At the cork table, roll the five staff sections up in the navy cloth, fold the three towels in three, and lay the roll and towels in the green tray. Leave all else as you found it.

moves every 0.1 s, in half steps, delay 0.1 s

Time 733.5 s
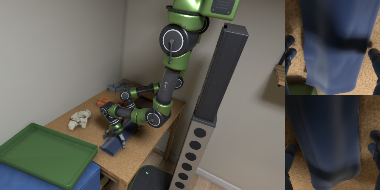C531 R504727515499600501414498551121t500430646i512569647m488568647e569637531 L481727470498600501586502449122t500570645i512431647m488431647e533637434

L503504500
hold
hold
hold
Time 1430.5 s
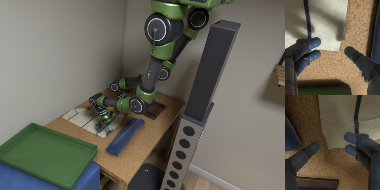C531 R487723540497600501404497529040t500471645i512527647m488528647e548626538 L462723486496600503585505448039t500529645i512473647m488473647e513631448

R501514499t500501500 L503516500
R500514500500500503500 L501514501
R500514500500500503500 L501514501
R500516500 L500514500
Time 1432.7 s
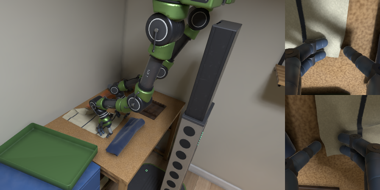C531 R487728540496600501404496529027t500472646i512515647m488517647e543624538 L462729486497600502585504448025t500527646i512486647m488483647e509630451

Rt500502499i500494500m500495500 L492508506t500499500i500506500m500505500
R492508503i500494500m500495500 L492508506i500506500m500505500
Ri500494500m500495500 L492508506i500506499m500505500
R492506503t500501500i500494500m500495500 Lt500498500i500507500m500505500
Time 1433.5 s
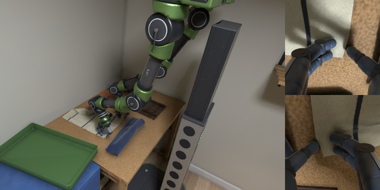C531 R485728540496600501404496529020t500467646i512503648m488506647e541623538 L461728487497600502585504448019t500533646i512498647m488495647e508630451

Rt500505499i500496498m500498499 Lt500491498i500506497m500504498
Rt500513497i500491495m500494496 Lt500482496i500511494m500509495
Rt500521494i500486493m500489493 Lt500474492i500516491m500515492
Rt500526492i500485492m500486492 Lt500477493m500513493
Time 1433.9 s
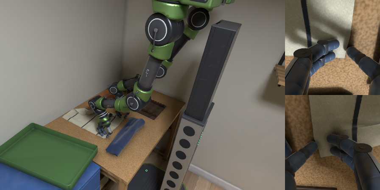C531 R485729540496600501404496529015t500468645i512498645m488501646e541623538 L461729487497600502585504448010t500529644i512504644m488500645e508630451

Rt500518494m500488494 Lt500486495m500510495
Rt500512496i500493496m500491497 Lm500508497
Rm500492497
Rt500511496 Lt500489496
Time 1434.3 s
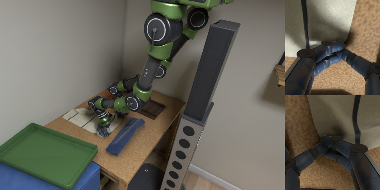C531 R485729540495600502405495529000t500485641i512490642m488491642e542624538 L460730488496600503585505448000t500515641i512510642m488509641e509630451

Rt500512496 Lm500508496
R503500500i500493495 Lt500488496
hold
hold
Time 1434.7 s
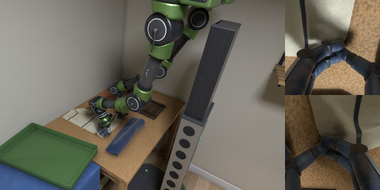C531 R485729540495600502405495529000t500485642i512491642m488491642e542624538 L460730488496600503585505448000t500515641i512509642m488509642e509630451

Rm500492495 Lt500488495
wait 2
R501494499 L501496499
R501490499 L501492499
R501482499 L501482499
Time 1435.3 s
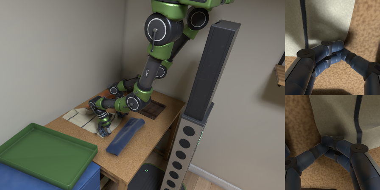C531 R485729540495600502405495529000t500486642i512491642m488491642e542624538 L460729488496600503585505448000t500514642i512509642m488509642e509630451

R503476500 L503474500
R503470500 L503468500
R503468500 L503468500
R503474500t500497504i500509505m500509505 L501474499
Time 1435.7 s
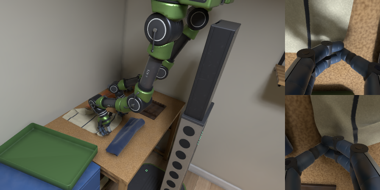C531 R485725540495600502405495529000t500486642i512491642m488491642e546626538 L460725488496600503585505448000t500514642i512509642m488509642e511631449

R503482500 L500482500
R500490500t500499503 L500490500
Rt500503501i500507501m500508501 Lt500503504i500491505m500491505
Rt500505500i500505500m500505500 Li500487505m500487505
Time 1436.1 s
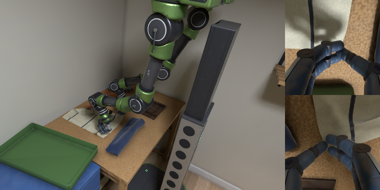C531 R485722540495600502405495529000t500483645i512499646m488499646e548626538 L460722488496600503585505448000t500514642i512509642m488509642e512631449

R503498500t500505500 Lt500501503
Rt500505500 Lt500497501m500493501
Rt500505500 Lt500495500
Rt500501500i500506500m500506500 Li500492500m500492500
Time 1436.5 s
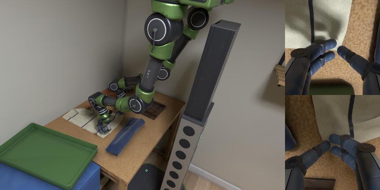C531 R485722540495600502405495529000t500490646i512503646m488503646e548626538 L460722488496600503585505448001t500515646i512497647m488497646e512631449

R501500499t500491500i500514500m500514500 Lt500507500i500484500m500484500
R500502500t500481500i500520500m500520500 L501500501t500517500i500477500m500480500
R499502499t500475500i500525501m500525501 L500502503500498500500t500524500i500475500m500477500
R499502499t500479499i500522500m500522500 Li500480500m500479500
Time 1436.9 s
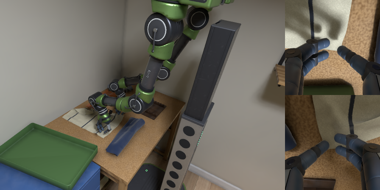C531 R485722540495600502405495529015t500482646i512515646m488515646e548626538 L460722488496600503585505448019t500520646i512483647m488484646e512631449

R499502499499500499500t500488500 L499504501499498499500
R500502500t500495500
R500502500m500503500 L499502501
R500504500 L501502501499498499500
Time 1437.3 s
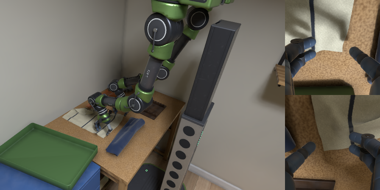C531 R484723540496600501404496529056t500463646i512536647m488536646e546625538 L459723488496600502586505449056t500537645i512464647m488464646e510631450

L500502503
R501504499 L500502503
R501502499500500497500 L500502503
R500502497 L500502503500498500500
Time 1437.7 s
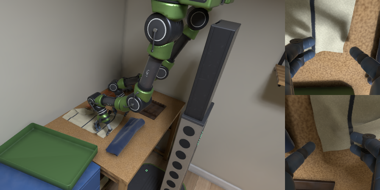C531 R484723540496600501405496529057t500462646i512537646m488537647e545625538 L459723488497600502586504450057t500538645i512464647m488463646e509630450

R499502499 L500502503
L500502503
R500502500 L501504501499498499500
R500504500 L501504501
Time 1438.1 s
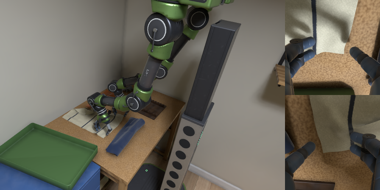C531 R484724540497600501404497529057t500462646i512537646m488537647e543624538 L459724489497600502587503451057t500538645i512464647m488463646e509630451

L500504500
R501506499 L500504500
R501508499499500499500 L500508500
R500512500 L500512503500498497500
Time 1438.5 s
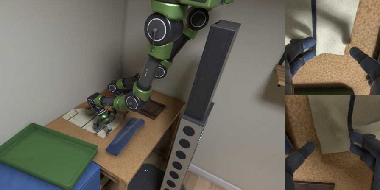C531 R483725540497600501404497529057t500462646i512537646m488537647e541623538 L459725489498600501587502451057t500538645i512464647m488463646e507630452

R500516500 L500516503
R499518501500500497500 L500516503
R500514500 L500514500499498499500
R500508500 L500510500
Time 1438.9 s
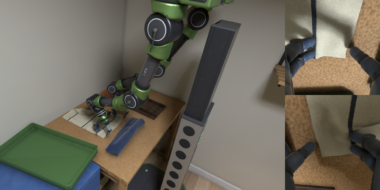C531 R483728540498600500404498529057t500462646i512537646m488537647e538622539 L459728489499600501588501452057t500538645i512464647m488463646e505629454

hold
hold
Li500499500
hold
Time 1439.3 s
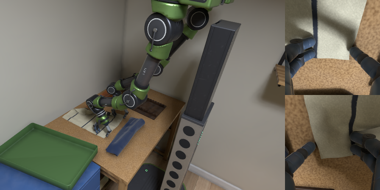C531 R483729540499600501404499529057t500462646i512537646m488537647e535620539 L458729490499600500588501453057t500538645i512464647m488463646e504629454

Li500499500m500500501
Rt500499500
Rt500507500i500493500m500493500 Lt500493500i500506500m500506500
Rt500512500i500488500m500488500 Lt500488500i500512500m500512500
Rt500512500i500488500m500488500 Lt500488500i500512500m500512500
Rt500503499i500498500m500498500 Lt500495500i500505500m500511500
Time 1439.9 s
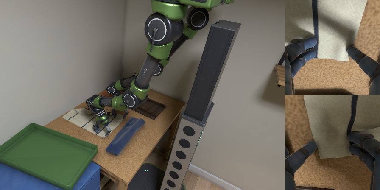C531 R483729540499600501404499529048t500467646i512532647m488533647e535620539 L458729490499600501588501453048t500532646i512468647m488466647e504629454

Rt500513496i500491498m500490498 Lt500496500i500505500m500505500
Rt500521493i500485496m500483496 Lt500499500i500501500m500502500
Rt500523492i500482495m500481495 Lt500492498i500506499m500506499
Rt500516494i500486496m500485496 Lt500484494i500512496m500513496
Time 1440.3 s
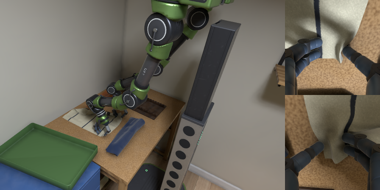C531 R483729540499600501404499529014t500486641i512517644m488518644e535620539 L458729490499600501588501453034t500525646i512476647m488472647e504629454

R501498499t500505500i500493499m500493499 Lt500481492i500515495m500517495
Rt500497504i500499502m500500502 Lt500488496i500510497m500512497
Rt500495504i500502502m500502502 Lt500498501i500503500m500503500
Rt500495504i500502502m500502502 Lt500504504i500498502m500498502
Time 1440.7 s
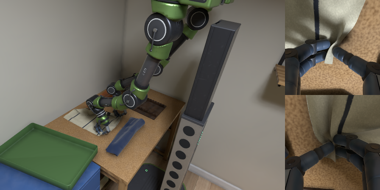C531 R483729540499600501404499529000t500494640i512509643m488510643e535620539 L458729489499600500588501453003t500508639i512489642m488487643e504629454

Rt500496503i500503502m500502502 Lt500505504i500497503
Rt500497502m500502501 Lt500504503m500497502
Rt500498501 Lt500503502
Rm500501501 Li500499501
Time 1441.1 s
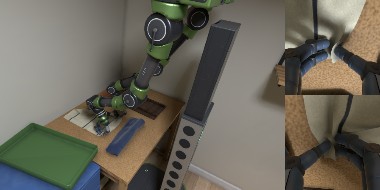C531 R483729540499600501404499529006t500489644i512512645m488512645e535620539 L458729489499600500588501453009t500512643i512487645m488485645e504629454

R503500500t500498501i500501501m500501501 Lm500499501
Lt500501501
Rt500498501
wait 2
Rt500502500i500498500m500499500 Lt500497499i500502500m500502500
Rt500509496i500492497m500493497 Lt500490496i500508498m500508498
Rt500516492i500486494m500487495 Lt500482491i500514494m500514495
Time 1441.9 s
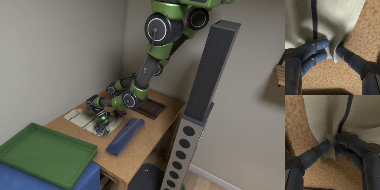C531 R483729540499600501404499529007t500488644i512512646m488512646e535620539 L458729489499600500588501453011t500514645i512486646m488485646e504629454

Rt500518490i500485493m500485493 Lt500481490i500516493m500515494
Rt500515492m500488495 Lm500514494
Rt500514493
hold
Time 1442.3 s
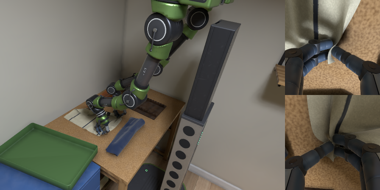C531 R483729540499600500404499529000t500494641i512508644m488507644e535620539 L458729490499600500588501453000t500506642i512492644m488488645e504629455

hold
hold
hold
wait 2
R503494500500502503500 L501494499501500501500
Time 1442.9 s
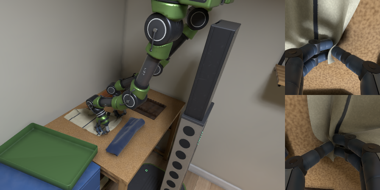C531 R483729540499600500404499529000t500494642i512508645m488507644e535620539 L458729490499600500588501453000t500506642i512492644m488489645e504629454

R503490500500504503500 L501488499501500504500
R503478500501506507500 L499478499504502507500
R503466500504508510500t500514493i500487494 L496466499504504510500
R506456500506512514500 L493456499507504513500
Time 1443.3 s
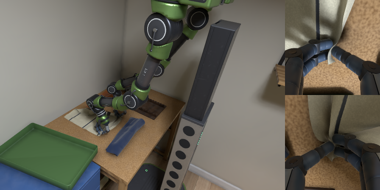C531 R483728540498600501405497531000t500495642i512508644m488507644e539622539 L458727489498600501588503452000t500506642i512492644m488489645e506630453

R506450500507514516500m500488495 L493450499509506514500
R507450501506514517500 L494450497509506514500
R504454501506512514500i500486494 L494456497507506513500
R504466501504510510500 L494466497506502511500
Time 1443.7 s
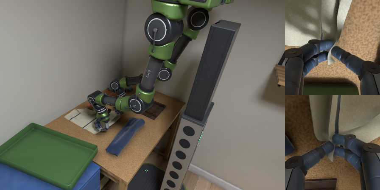C531 R483720540489599505408488538000t500495642i512508645m488507644e552628537 L457720489490599506586511450000t500506642i512492644m488489645e513631448

R501476501501506507500 L496478499504502507500
R501488501501504504500 L497488500
Rt500515492 L500494500m500512495
hold
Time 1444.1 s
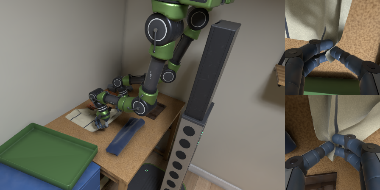C531 R483715540484598507411483542000t500494642i512508645m488507644e558629537 L455715489486599509584517449000t500505641i512492644m488492644e516632446

hold
hold
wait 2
R500500500
hold
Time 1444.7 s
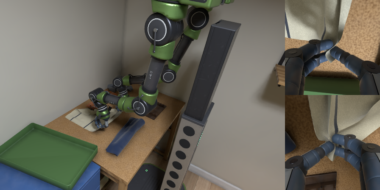C531 R483715540484598508411482542000t500495642i512508645m488507644e558629537 L455715489486599509584517449000t500505641i512492644m488492644e516632445

hold
hold
R501492499501500501500 L499494499500500503500
R499484499503500506500 L497486497503500506500
R493472496506498511500 L491472494506502511500
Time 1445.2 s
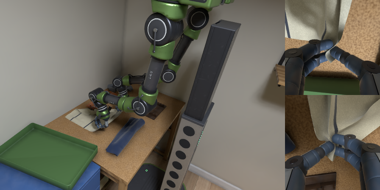C531 R483714540484598508411482542000t500495642i512508645m488507644e559629537 L455714489485598509584518449000t500505641i512492644m488492644e517632445

R487458493507498518500 L487458493510502516500
R483446492509498523500 L480444492513502521500
R477438492511498525500 L475436492516502524500
R475434492513498527500 L472434492516504527500
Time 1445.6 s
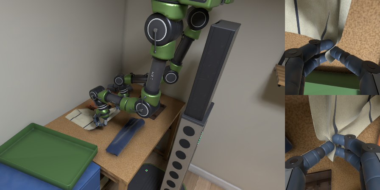C531 R480709540475596511413473541000t500495642i512508645m488507644e563630536 L452709488477596514582527449000t500505641i512492644m488492644e521632442

R472432492514498528500 L467434493516504527500
R472432494513498530500 L466434495517504528500
R469434494513498530500 L466434495517504528500
R469434497511498528500 L465432496516504527500
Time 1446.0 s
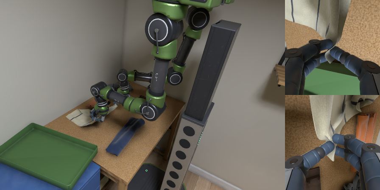C531 R475697538460590518418456537000t500495642i512508645m488507644e569631535 L447697488464590524575544451000t500504641i512492644m488492644e527632438

R466434497511496528500 L463432497516504524500
R465434499510496524500 L462432499514502523500
R462432499510498521500 L459434499513502518500
R459430499507498518500 L458432500511502517500
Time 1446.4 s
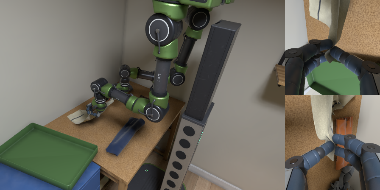C531 R469686538446581523426441532000t500495642i512508645m488507644e572632535 L440686487452581533567559454000t500504641i512492644m488492644e531632436

R458430500507498518500 L455430500510502516500
R456432502507498516500 L453430502510502516500
R455432503507498516500 L451430502510502516500
R452432503509498517500 L449432503510502516500
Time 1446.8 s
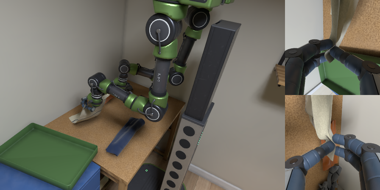C531 R461674538438574526432433528000t500495642i512508645m488507644e570631534 L432674488445574539560567458000t500504641i512492644m488492644e530632437

R451434504507498518500 L448434504510500516500
R451438507507498518500 L448438507510502516500
R449440509506498517500 L446440509510502516500
R449446512507498516500 L445446510510502516500
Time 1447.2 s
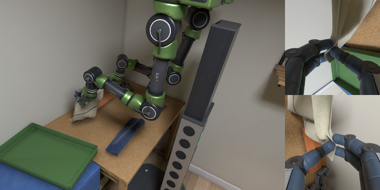C531 R452662539430566528439425525000t500495642i512508645m488507644e564631534 L422662489439566544554575461000t500504641i512492644m488492644e525632440

R445450513507498516500 L443448512510500516500
R445454516506500514500 L442454513510500513500i500513495
R441456517504500513500 L439456516507500510500
R441458520504500510500 L438458517506500508500
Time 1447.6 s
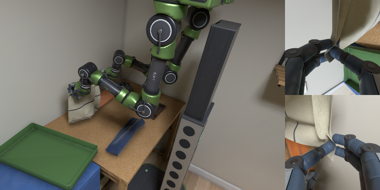C531 R441653542424558530446418521000t500495642i512508645m488507644e556629534 L411653491434557548546582466000t500504641i512492645m488492644e516632443

R436460522504500510500 L435460520506500508500i500513494m500511495
R435462523504500510500 L434462522506500508500
R431464524504500510500 L432464523506500508500
R429468526504500510500 L431466524506500508500
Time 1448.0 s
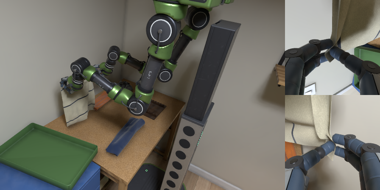C531 R431647545421553531450415519000t500495642i512508645m488507644e549627534 L400647494432553550543585469000t500504641i512492645m488492644e508631446

R429470529503500511500 L429470526506500508500
R434474527503500508500 L432472526506500508500
R442478524503500508500 L439478524506500508500
R456484519 L455484517
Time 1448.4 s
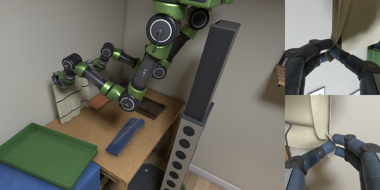C531 R417641550418548532456412517000t500495642i512508645m488507644e537621535 L386641499429548552538588472000t500504641i512492645m488492644e496627450

R472488514501500504500 L472488511
R487492507 L489492506
L497494503501500501500
hold
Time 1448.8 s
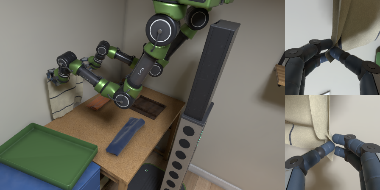C531 R411640552417546532458411517000t500495642i512508645m488507644e534620535 L381640501428546552537589473000t500504641i512492645m488492644e493626451

hold
hold
hold
hold
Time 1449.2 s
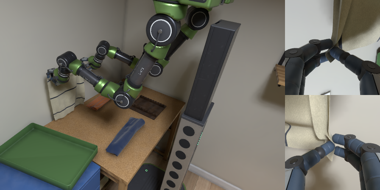C531 R411640552417545532458411516000t500495642i512508645m488507644e534620536 L381640501428545553537589473000t500504641i512492645m488492644e492626451

hold
R504496501e496508501 L503496500e494508503
Re493516501 Le490516504
Re490524501 Le487524504
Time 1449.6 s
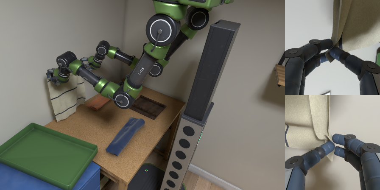C531 R411640552417545532458411517000t500495642i512508645m488507644e534620535 L381640501428545553537589473000t500504641i512492645m488492644e492626451

Re487528501 Le486530506
R501496501e486532500 Le483534506
Re484536501 Le482538507
Re483538500 Le479540507
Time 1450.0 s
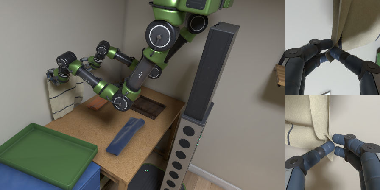C531 R411640552417546532458411517000t500495642i512508645m488507644e533625536 L381640501428545553537589473000t500504641i512492645m488492644e491631451

Re482540502 L504496501e477540509
Re482540502 Le477540509
Re480538500 Le475540509
Re482536502 L503498500e476536507
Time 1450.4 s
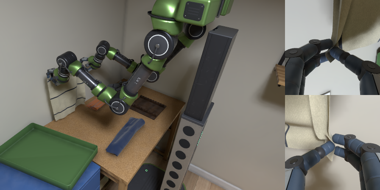C531 R411639552417545532458411516000t500495642i512508645m488507644e529633536 L381639501428545553537589473000t500504641i512492645m488492644e486640453

Re482532502 Le479532507
R503498500e484526501 Le480528506
Re487520501 Le483522506
R504500501
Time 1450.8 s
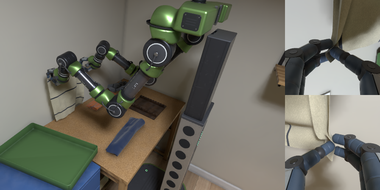C531 R411639552417545532458411516000t500495642i512508645m488507644e527638536 L381640501428545553537589473000t500504641i512492645m488492644e484645454

R504500501
hold
hold
hold
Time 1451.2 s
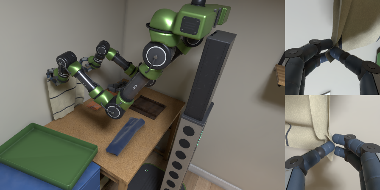C531 R411640552417545532458411516000t500495642i512508645m488507644e526639536 L381639501428545553537589473000t500504641i512492645m488492644e483646454

hold
hold
hold
hold
